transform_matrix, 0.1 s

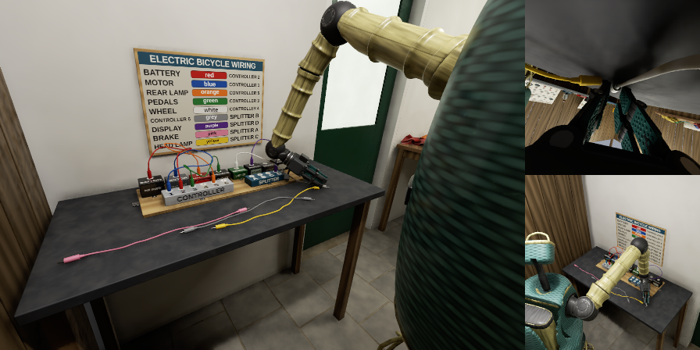R 522 -495 32, -82 -29 -49, 33 -94 0, 18. Base. Camera 194 378 408, 54 -75 -37, -80 -59 3
matrix: 0.458 0.332 -0.824 0.522 0.164 -0.943 -0.289 -0.495 -0.873 -0.003 -0.487 0.032; gripper: 0.018
base: 0.000 0.000 0.000

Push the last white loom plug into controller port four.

matrix: 0.462 0.332 -0.822 0.522 0.168 -0.943 -0.287 -0.495 -0.871 -0.005 -0.491 0.030; gripper: 0.019
